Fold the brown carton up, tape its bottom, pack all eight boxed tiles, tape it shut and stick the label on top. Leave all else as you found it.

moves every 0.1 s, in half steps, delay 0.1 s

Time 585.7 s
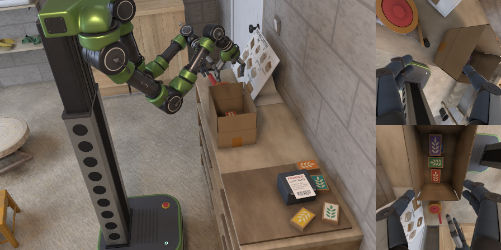C538 R527723630500600500403500475095t500443645i512556647m488556647e458716575 L505746677534588466545453424099t500559645i512442646m488442647e417734654

R498498500 B498460573
B498461571
B498464566
B498468558
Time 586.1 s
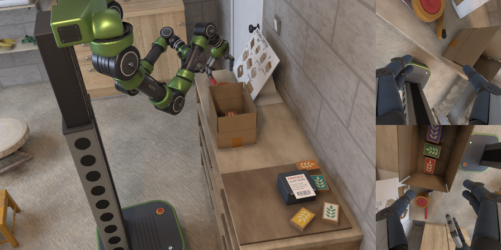C538 R517723640500600500411500455095t500443645i512556647m488556647e461716573 L484746682541588474560453436099t500559645i512442646m488442647e404734641

B497474547
B498481534
B499489520
hold
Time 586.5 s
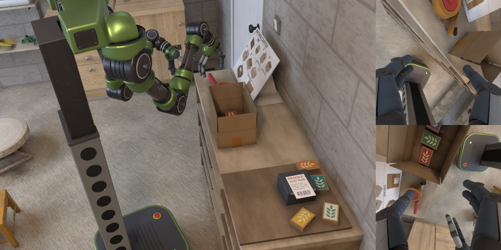C538 R508723646500600500418500442095t500443645i512556647m488556647e463716571 L470746682544588480569453445099t500559645i512442646m488442647e397734631

hold
hold
hold
hold
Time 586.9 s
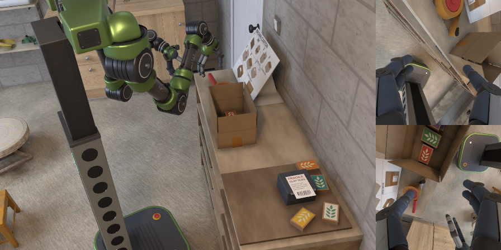C538 R508723647500600500419500441095t500443645i512556647m488556647e463716571 L469746683544588481570453446099t500559645i512442646m488442647e396734630

hold
hold
hold
hold
